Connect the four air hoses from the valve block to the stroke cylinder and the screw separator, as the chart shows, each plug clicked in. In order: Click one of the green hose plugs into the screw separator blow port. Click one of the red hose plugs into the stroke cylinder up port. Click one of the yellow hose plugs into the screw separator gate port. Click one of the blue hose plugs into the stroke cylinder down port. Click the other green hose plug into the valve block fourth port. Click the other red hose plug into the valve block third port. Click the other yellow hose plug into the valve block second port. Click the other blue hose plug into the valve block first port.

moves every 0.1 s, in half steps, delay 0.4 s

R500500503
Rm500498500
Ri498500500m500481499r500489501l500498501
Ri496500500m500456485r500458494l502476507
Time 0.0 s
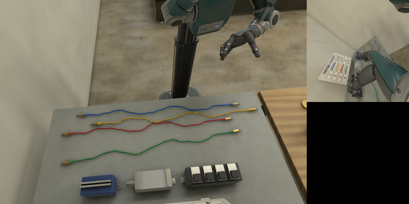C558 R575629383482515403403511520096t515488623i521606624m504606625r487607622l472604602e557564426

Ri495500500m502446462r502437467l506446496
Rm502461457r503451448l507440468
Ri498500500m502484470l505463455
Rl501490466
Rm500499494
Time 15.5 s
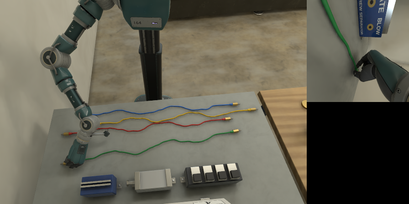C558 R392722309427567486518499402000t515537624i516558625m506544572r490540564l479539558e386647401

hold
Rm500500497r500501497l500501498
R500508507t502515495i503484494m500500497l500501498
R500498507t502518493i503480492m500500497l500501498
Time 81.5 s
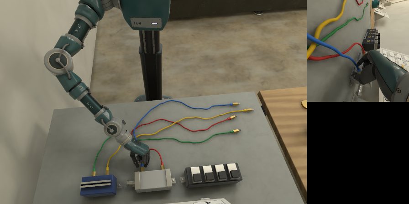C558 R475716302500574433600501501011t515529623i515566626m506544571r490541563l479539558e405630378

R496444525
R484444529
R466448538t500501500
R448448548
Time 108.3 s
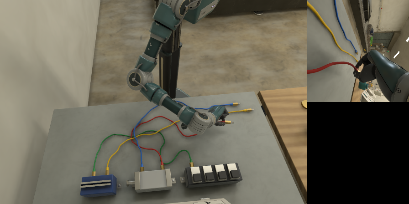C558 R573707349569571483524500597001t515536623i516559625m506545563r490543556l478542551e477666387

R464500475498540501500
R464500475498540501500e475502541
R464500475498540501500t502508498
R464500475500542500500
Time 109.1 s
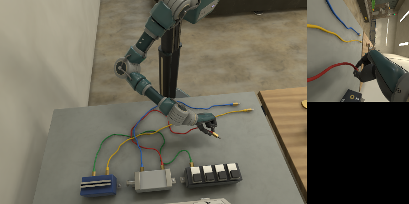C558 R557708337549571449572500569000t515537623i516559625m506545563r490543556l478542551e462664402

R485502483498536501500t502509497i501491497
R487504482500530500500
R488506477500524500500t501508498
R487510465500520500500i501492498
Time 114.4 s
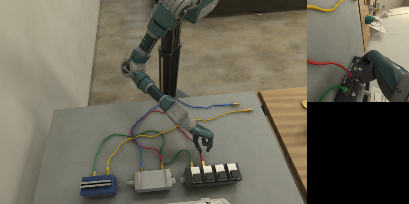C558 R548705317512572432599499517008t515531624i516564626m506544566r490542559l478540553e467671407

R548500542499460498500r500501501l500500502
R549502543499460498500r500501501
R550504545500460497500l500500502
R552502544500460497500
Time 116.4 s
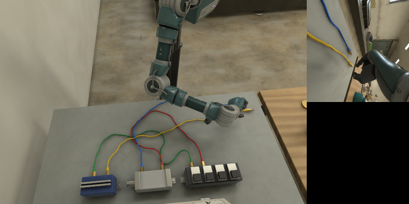C558 R599708363570571498504499600009t515529624i515564626m507543574r490540566l479540560e498671381

R516520518
R510510510498498501500
hold
hold
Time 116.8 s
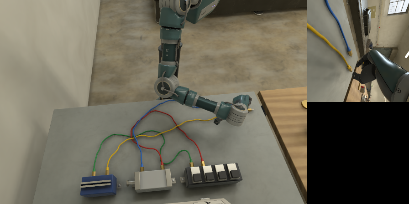C558 R608713371570571506493499600009t515529624i515564626m507543574r490540566l479540560e508674382

R500500503
hold
hold
hold
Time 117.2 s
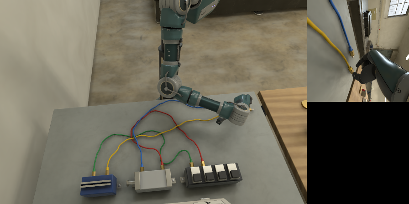C558 R610716373569572507491499600009t515529624i515564626m507543574r490540566l479540560e511674382

R500512503
R500524503
R500528503
R500522503
R500518503
R500514503
hold
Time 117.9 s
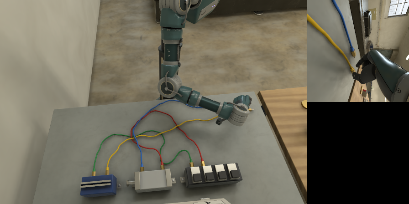C558 R610719373570572507491499600009t515529624i515564626m507543574r490540566l479540560e511675383

R500506503
Rt501501501i500496500
Rt501504501i501494500
Rt501504500
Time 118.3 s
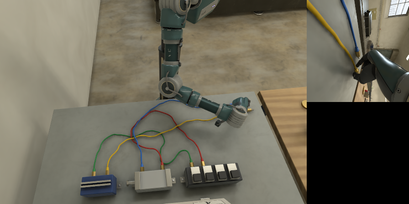C558 R610722373570571507491500600009t514530624i515564626m507543574r490540566l479540560e512675384

Rt501507499i501492499
R501506502t501507499i501491499
Rt501505500i501491499
Rt501500500i501492499
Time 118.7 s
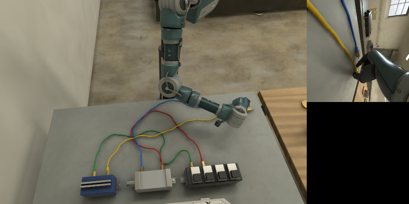C558 R610722373570571507491499600007t514531625i515563626m507543574r490540566l479540560e512675384

Rt501504498i502489496l500500499
Rt502509496i503484494m500500497r500500497l500500497
Rt502513495i504481493
Rm500500497r500500497l501500497
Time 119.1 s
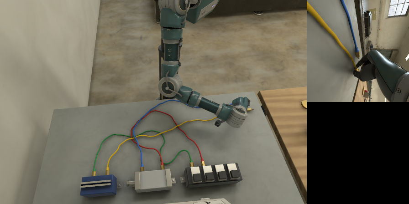C558 R610722373570571507490499600001t515536625i515561627m507544574r490540566l479540560e512675384

Rm500500497r500500497
Ri502482493m500500497l501500498
Rm500500497r500500497l500500498
Rt501511497m500500497l500500498
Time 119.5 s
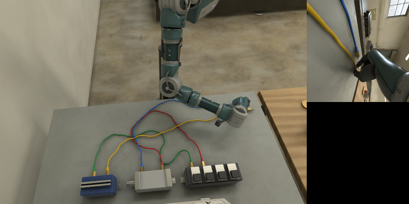C558 R610722373570571508490499600000t515538623i516560626m507544571r490540563l479540557e512675384

Rm500500497r500501497l500500498
R500500500t501516494i504477491m500500497l500501498
R499488498t502518493i505476490m500500497
R496478498498502501500i504476490m500501498r499501498l500501499
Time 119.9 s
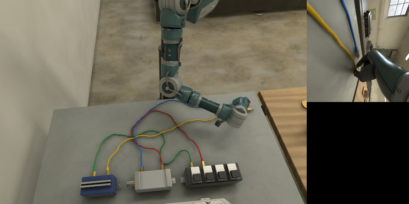C558 R610722373570571508490499600000t515538623i515559626m507544568r491540560l479540554e512675384

R493468498499508498500t502516494i504480492m500501498l500501499
R485460493499516498500t501510497i502486496
R477448485500524500500t501508497i502489496r500502499l500501499
R465446476500532500500e440494507
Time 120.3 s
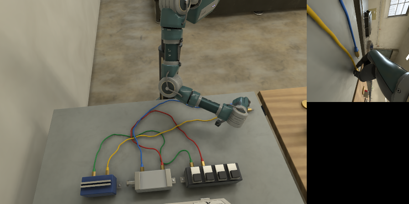C558 R610721372569572507491499600000t515537624i516558626m507544564r491541557l479541552e512675383

R456454468500536500500t501510497e434494512
R453470467500536500500t501512496i501489496
R456484468500536500500t501511497i500490497
R457496469500538500500i501490497
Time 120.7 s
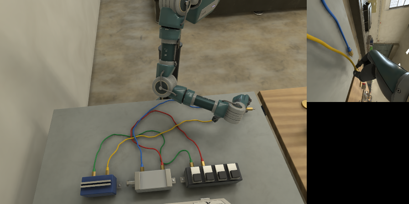C558 R606712370570571498503500600001t515536624i516558626m507545562r490543556l478542551e505674383

R454500464500540500500
R449502461500540500500
R448500459500538500500
R448500459498538501500
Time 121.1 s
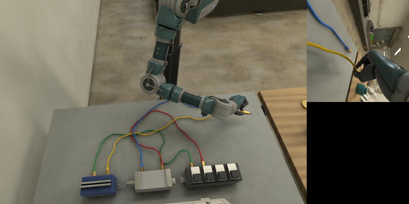C558 R597707362567571481528499596000t515536624i516558626m507545562r490543556l478542551e492673386

R449500461498538501500e455494533
R448502459498538501500
R449502461500538500500i502488496
R448500459500540500500t501510497i501489496
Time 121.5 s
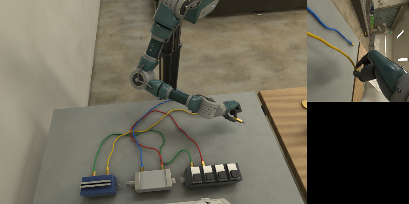C558 R587707353560571463553499585000t515536624i516558626m507545562r490543556l478542551e480671391

R449500461500540500500
R450500460498538501500
R450500460498538501500t502511496i502488496
R455500463498538501500t502510497i502489497
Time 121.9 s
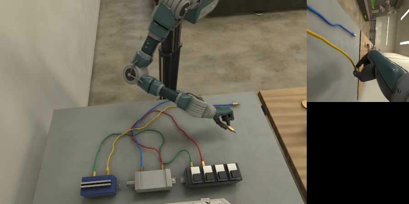C558 R576707344548572449574499568000t515536624i516558626m507545562r490543556l478542551e472670397

R465502469498538501500t501510497
R477502475498534501500t501512496i502487496
R483504477500528500500t501511496i502488496
R485506473500522500500t500510497i501489497
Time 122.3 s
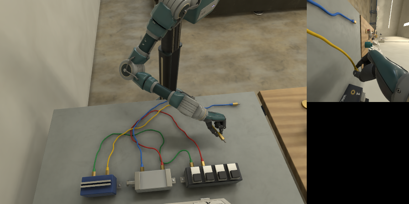C558 R565707335532572438589499545000t515536624i516558626m507545562r490543556l478542551e467669403

R485510466500516500500
R486514461498514501500
R491516457498516501500i502489496
R498516460498516501500
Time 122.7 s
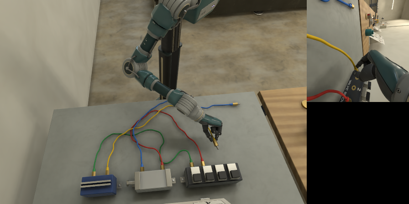C558 R560708329518571432597499525000t516536624i516558626m507545562r490543556l478542551e470674410

R503514468500514500500t501512496i502489496
R503512480500510500500
Rt501511497i502490497
R500500500
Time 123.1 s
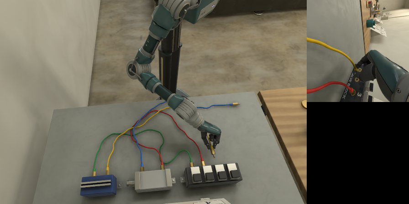C558 R557711320510571431599500514001t515536624i516557626m507545562r490543556l478542551e474676410

hold
Ri501489496
R501498502t501512496i501487496
R501496494t501513495i501486495
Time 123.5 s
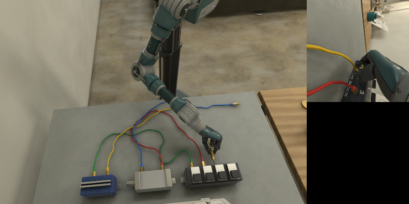C558 R557713316506571430600499508000t515536624i516558626m507545562r490543556l478542551e479679410

R500496487497502500500i502486495
R500498483
R499500486
R500498487
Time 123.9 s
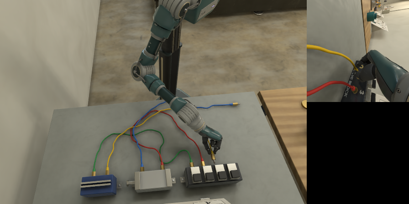C558 R557713315506571430600499508000t515536624i516558626m507545562r490543556l478542551e479679409

R502496489e496492481
R500496487e497490480
R498498484t501515495i502486495
R499498481t501518493i503483493
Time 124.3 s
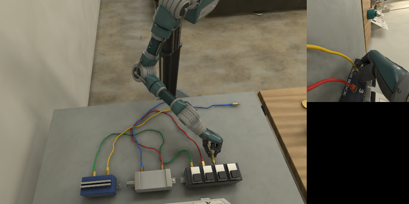C558 R557713312505571429600499507000t515536624i516557626m507545562r490543556l478542551e480679407

R500498480t502521492i504480492
R499496478498500501500t502524490i504478490
R499496476t501526489i502475488
R501498474t500528487i500472486
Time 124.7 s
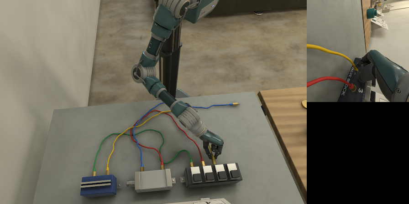C558 R557713310506571430600499507000t515536624i516557626m507545562r490543556l478542551e480678405

R500496470t500526488i502471485
R499496471
hold
hold
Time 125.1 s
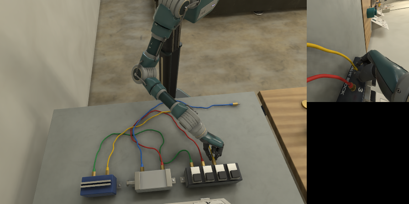C558 R557713308506571430600500508000t518537624i519557626m507545562r490543556l478542551e481677402

R498498487
R499498496
R499498506
R500498513
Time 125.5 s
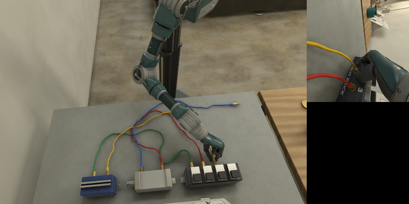C558 R557713307506572431600500508000t517536624i517557626m507545562r490543556l478542551e481677401

hold
R500498510
hold
hold
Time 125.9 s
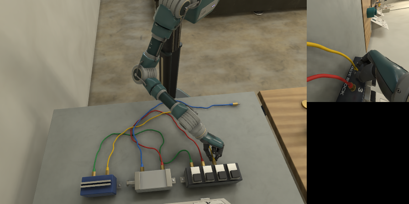C558 R557713308506571430600500508000t516537624i517557626m507545562r490543556l478542551e481677402

R500498507t503520492i503478490
R499498506t501507498i501492498
R501498504t500499500i499500500
R499496506t500499500i499501500
R500482513t500498499i500501499
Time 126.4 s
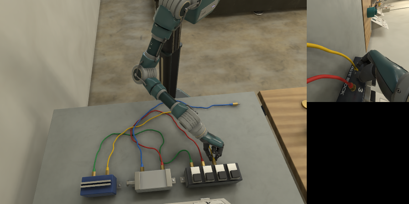C558 R557713308505570429600500507000t515537624i517557626m507545562r490543556l478542551e481678404

R499468526500498500500i500502499
R504462542500490500500t500495500i499506499m500500502r500499501l500499501
R507466557502482499500t500496501r500499502
R517472574500472497500t500497501i499503500m500500505r500498506l501498505e450474502
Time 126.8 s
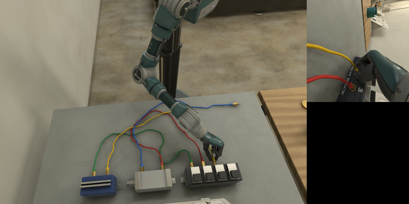C558 R557713308505570429600500507002t515534624i517559626m507545562r490543556l478542551e481678404

R524480587500464497500m500499508r500499504l501499503
R527490580500460497500r500497504l501499506
R524494562500458497500m499501504r500499505
R525498551500458500500m499500502l500499504
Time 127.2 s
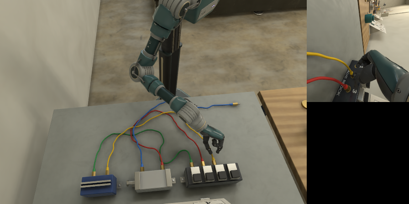C558 R558706316510571430599500514008t515531624i516563625m507545564r490542557l478541551e477676406

R526500548500460500500m500500502r500501503
R528502551502460499500
R529502553500458497500m500500502
R532502553500458497500
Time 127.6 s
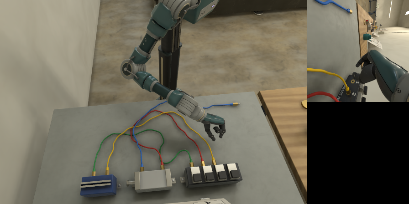C558 R564704331529571435592498539009t515530624i516564625m507544571r490539563l479540558e467670405

R532502553502460499500
R532502553500460500500
R532502553500458500500
R532504553500458500500
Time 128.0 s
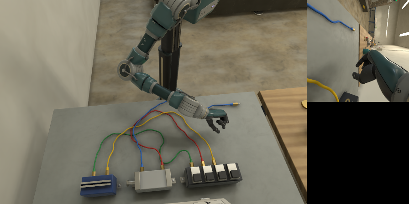C558 R570704341546570446577498563009t515530624i516564625m506544574r490540566l478539559e466667400

R532502553501460502500
R532502553500460503500
R532502553498460501500
R530504550498458501500
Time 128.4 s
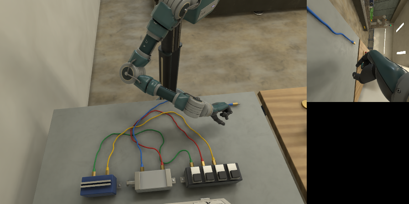C558 R576705352560570461556498583009t515530624i516564625m506544574r490540566l478539560e469667395

R527506547500460500500e547512480
R524506539501460502500e549512482
R523510538498464501500
R526518543498474501500
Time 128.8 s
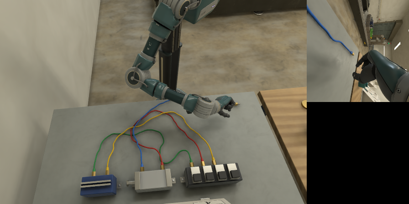C558 R583706363567571479531499595009t515530624i516564625m506544574r490540566l478539560e476668390

R529528553498484501500
R526532553501490502500
R520530540500492500500
R512522523
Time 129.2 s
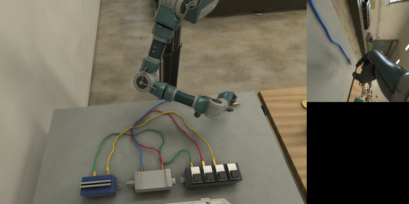C558 R588708372570572498504499600009t515530624i516564625m506544574r490540566l478539560e485670386

R507514512498498501500
hold
R501500504
hold
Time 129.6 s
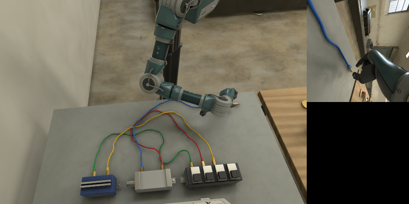C558 R593714381569572504495499600009t515530624i516564625m506544574r490540566l478539560e491673387

hold
R500512503
R501524502
R501530504
R500524503
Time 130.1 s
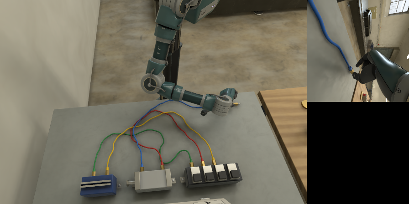C558 R594716383569572504494500600009t515530624i516564625m506544574r490540566l478539560e492674388

R500520503
R500514503
hold
R500506503
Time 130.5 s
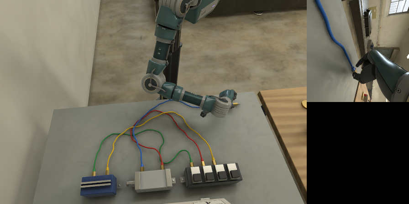C558 R594720383569572504494500600009t515530624i516564625m506544574r490540566l478539560e493675389

Rt501502500i500498500
Rt501504500i500496500
hold
Rt501505500i500495500
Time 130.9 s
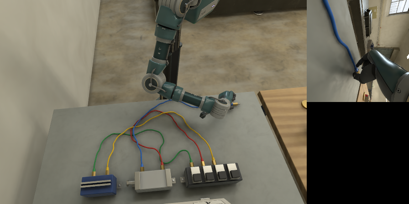C558 R594722383569572504494500600009t514530624i515564625m506544574r490540566l478539560e493675389

R501506502t501505500i501494500
Ri501494500
Rt501505500i501492499
Ri501491499
Rt501502499i501493498
